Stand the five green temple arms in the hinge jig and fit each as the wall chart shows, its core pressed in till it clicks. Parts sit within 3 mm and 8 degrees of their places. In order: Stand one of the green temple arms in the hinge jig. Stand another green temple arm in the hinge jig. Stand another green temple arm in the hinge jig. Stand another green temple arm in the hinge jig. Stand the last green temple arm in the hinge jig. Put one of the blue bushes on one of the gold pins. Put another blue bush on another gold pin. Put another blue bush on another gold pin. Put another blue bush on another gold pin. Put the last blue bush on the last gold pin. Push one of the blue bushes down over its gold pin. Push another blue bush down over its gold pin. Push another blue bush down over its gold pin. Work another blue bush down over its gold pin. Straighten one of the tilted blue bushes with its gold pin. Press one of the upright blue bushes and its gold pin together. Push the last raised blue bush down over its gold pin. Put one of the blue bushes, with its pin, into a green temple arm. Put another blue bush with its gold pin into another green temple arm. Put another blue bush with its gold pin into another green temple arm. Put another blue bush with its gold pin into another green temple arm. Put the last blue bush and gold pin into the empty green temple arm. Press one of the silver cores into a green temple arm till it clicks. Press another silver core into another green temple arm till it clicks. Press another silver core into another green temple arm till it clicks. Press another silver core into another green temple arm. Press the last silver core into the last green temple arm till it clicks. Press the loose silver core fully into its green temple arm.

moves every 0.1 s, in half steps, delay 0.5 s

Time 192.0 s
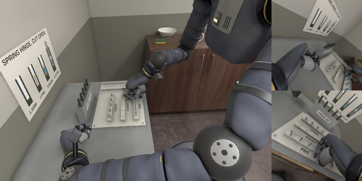C536 R495623404498600499400498495000t518544597i518558608m507544573r491540565l479539559e563594473 L455608349530534589595500468000t514461623i522452625m504451625r488449622l472447610e537567296

R500466500502500496500t500501500
R500472500
R500480500502500498500m500500501r500500501l500500501
Rl501500500 Li501497500
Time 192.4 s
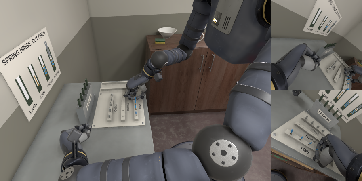C536 R496623405500600500400500495000t517535606i519556607m507543573r491540565l479539559e563594473 L455608349530534589595500468000t514461623i521452625m504451625r488449622l472447610e537567296

R500498500m499500500r500501500
Rm500500499l500500499
hold
Rr499500499
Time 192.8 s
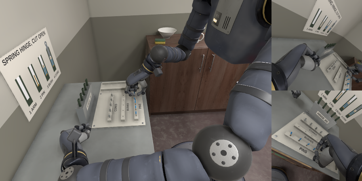C536 R497616405503600502400503495000t517536606i519556608m507543573r491540565l479539559e560594471 L455608349530534589595500468000t514461623i521452625m504451625r488449622l472447610e537567296

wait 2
R500496500
R500492500498500502500t501499500i500502500m500500501r500500501
R500490494496500504500t500498500i499504500l501500501 Li500498500
R499490486m499500502r500500502
R497494478498498502500l500500501
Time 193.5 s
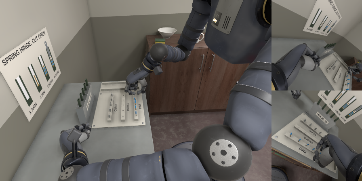C536 R497616405503600502400503495000t517536606i519556607m507543572r490540564l478539558e560594471 L455608349530534589595500468000t514461623i522452625m504451625r488449622l472447610e537567296

R496500472t500499500i500501500e487502483
R496502472
R497502474t500504500i500496500
R499502480t500505500
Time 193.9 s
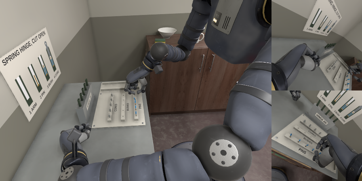C536 R497615404501600500400501495002t518534606i518559607m507543573r490540565l479539559e560594470 L455608349530534589595500468000t514461623i522452625m504451625r488449622l472447610e537567296

R501504486i500495500
R502504492i500495500
R500504496t500501500i501495500
Rt500501500i501496500
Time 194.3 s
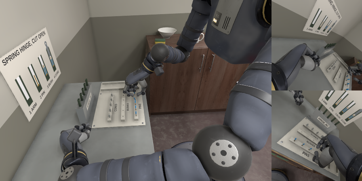C536 R496614398500600500400500494003t517534606i518560608m506543574r490540566l478539559e557595465 L455608349530534589595500468000t514461623i522452625m504451625r488449622l472447610e537567296

Rt500503500
Rt500504500
Rt500500499i500499499
Rt500500499i500498498m500500499r500500499
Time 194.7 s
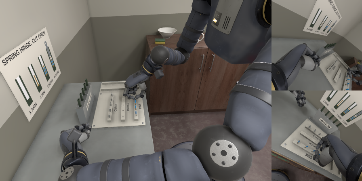C536 R496615395500600500400500494000t517539606i519554608m506543574r490540566l478539559e557595463 L455608349530534589595500468000t514461623i522452625m504451625r488449622l472447610e537567296

Ri500498499l501500499
Rm500500498r500500498
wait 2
R500504500
R500508500
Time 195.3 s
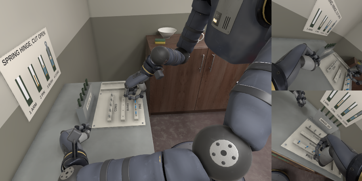C536 R496615395500600500400500494000t517539606i519552608m506543573r490540565l479539559e557595463 L455608349530534589595500468000t514461623i522452625m504451625r488449622l472447610e537567296

R500508502
R500508502
R500508500
R500506500
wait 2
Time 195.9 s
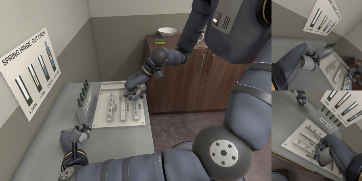C536 R496616395500600500400500494000t517539606i519552608m506543572r490540564l479539558e558595464 L455608349530534589595500468000t514461623i522452625m504451625r488449622l472447610e537567296

hold
hold
hold
R502504500
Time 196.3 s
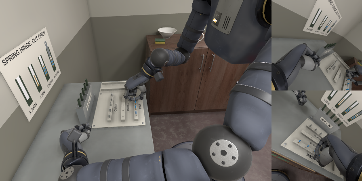C536 R495617395500600500400500494000t517539606i519551608m506543572r490540564l479539558e558595464 L455608349530534589595500468000t514461623i522452625m504451625r488449622l472447610e537567296

R502508502
hold
R500510502
R500512502
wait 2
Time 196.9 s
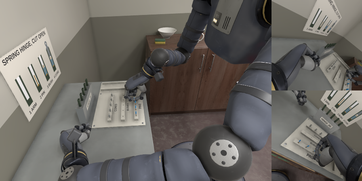C536 R496618395500600499400500494000t517539606i519551607m506543572r490540564l479539558e558595464 L455608349530534589595500468000t514461623i522452625m504451625r488449622l472447610e537567296

R502514502
R502516502
R502520502
R502520502
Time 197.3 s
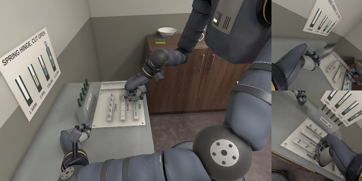C536 R495618396500600499400500494000t517539605i520551607m506543572r490540564l479539558e559595464 L455608349530534589595500468000t514461623i522452625m504451625r488449622l472447610e537567296

R502520502
hold
hold
R502522504
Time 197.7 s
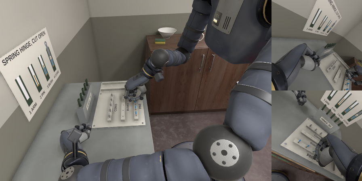C536 R495618395500600499400499494000t517540605i520551606m506543572r490540564l479539558e559595464 L455608349530534589595500468000t514461623i522452625m504451625r488449622l472447610e537567296

R502524504
R502528504
R502528504i500499502
R502530506
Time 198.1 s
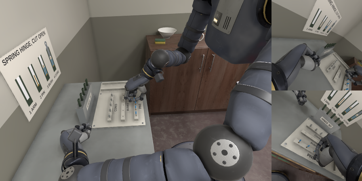C536 R495619395499600499400499494000t517540604i520551606m506543572r490540564l479539558e559595464 L455608349530534589595500468000t514461623i522452625m504451625r488449622l472447610e537567296

hold
Rt500497502i499502502m500500502r500500501l500500501
R502528504m500500501
Rl500501500
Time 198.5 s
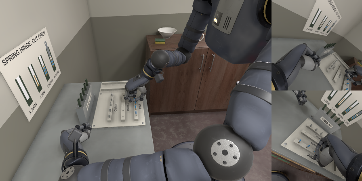C536 R495619395499600499400499494000t517539604i520551605m506543572r490540564l479539558e559595464 L455608349530534589595500468000t514461623i522452625m504451625r488449622l472447610e537567296

Rm500501499r500500499
hold
Rt501498504
R502526504
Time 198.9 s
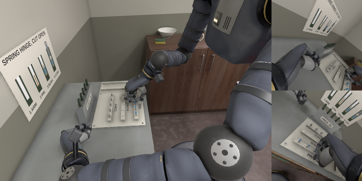C536 R495620395499600499400499494000t517539602i520551604m506543573r490540565l479539559e559595465 L455608349530534589595500468000t514461623i522452625m504451625r488449622l472447610e537567296

R504528504
R504530504 Li500498500
R504530504
R502530504
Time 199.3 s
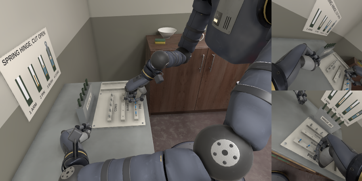C536 R495620395499600499400499494000t517538602i520551604m506544572r490540565l479540559e559595465 L455608349530534589595500468000t514461623i522452625m504451625r488449622l472447610e537567296

hold
R504530504
hold
hold
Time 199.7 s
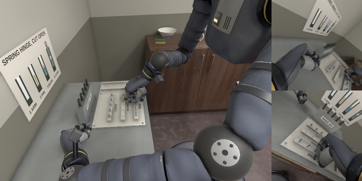C536 R495620395499600498400499494000t517539602i520551604m506544572r490540564l479540559e560595465 L455608349530534589595500468000t514461623i521452625m504451625r488449622l472447610e537567296

hold
R502530506
R502532506 Li501497500
R504534506
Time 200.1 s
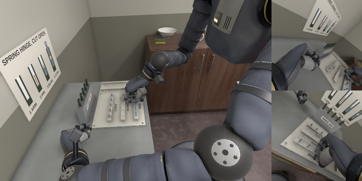C536 R495621395499600498400499494000t517539602i520551603m506544572r490540564l479540559e560595465 L455608349530534589595500468000t514461623i521452625m504451625r488449622l472447610e537567296

hold
hold
R502536506
R502538506
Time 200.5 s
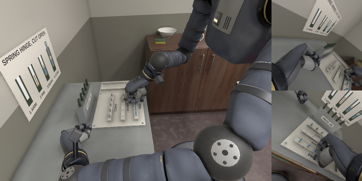C536 R495621395499600498400499494000t517539602i520551603m506544572r490540564l479540558e560595465 L455608349530534589595500468000t514461623i522452625m504451625r488449622l472447610e537567296

R504538506
hold
Ri499502505
hold
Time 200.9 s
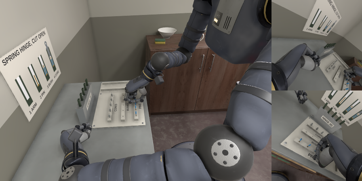C536 R495621395499600498400499494000t517539602i520551603m506544572r490540564l479540559e560595465 L455608349530534589595500468000t514461623i522452625m504451625r488449622l472447610e537567296

Li500498500
hold
R504538508
R504540508
R504542508
R504544508
hold
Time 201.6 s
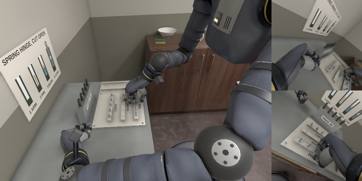C536 R495621395498600498400498494000t517539601i520551603m506544572r490540564l479540558e560596465 L455608349530534589595500468000t514461623i522452625m504451625r488449622l472447610e537567296

R504544508
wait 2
R504534506
R502524504
R502514502e496498502
R502506502t500498504
R500502502t500497504i499504504
